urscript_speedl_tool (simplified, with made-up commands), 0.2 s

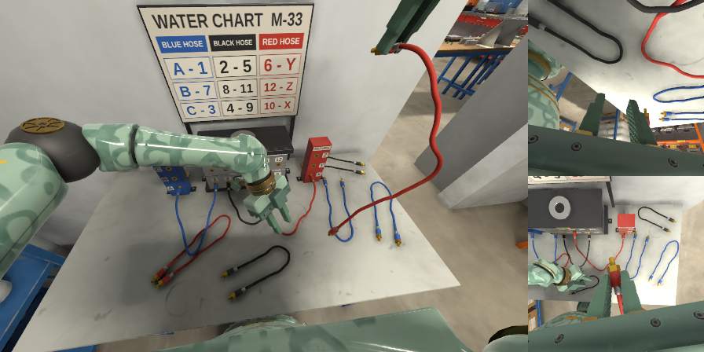R 202 67 340, -10 96 25, 94 1 35, 14. L 48 429 216, 40 86 -32, 64 -1 77, 32. Base. Camera 580, 0 75 67, 100 0 0

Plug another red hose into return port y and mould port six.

right: speedl(in_tool([-0.102, -0.059, -0.012, -0.11, 0.00, 0.41]), a=5)
right: rq_move(255)
left: speedl(in_tool([-0.064, 0.017, 0.097, -0.08, -0.24, -0.10]), a=5)
left: rq_move(181)
set_base([0.000, 0.000, 0.00])
